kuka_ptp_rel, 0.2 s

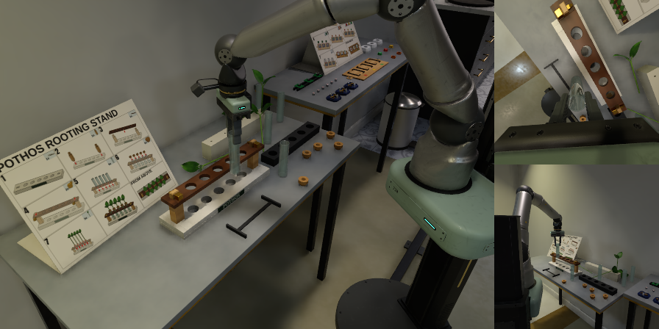R joints -4 33 -36 93 21 61 135, 545 -198 1021, -1 0 -100, 13 -99 0, 29. Torso joints 538. Camera 762 638 1523, -24 -79 -57, -96 29 0

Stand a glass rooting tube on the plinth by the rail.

PTP_REL {A1 1.55, A2 5.25, A3 2.23, A4 -10.19, A5 0.50, A6 4.25, A7 -1.84}
GRIP(0.0)
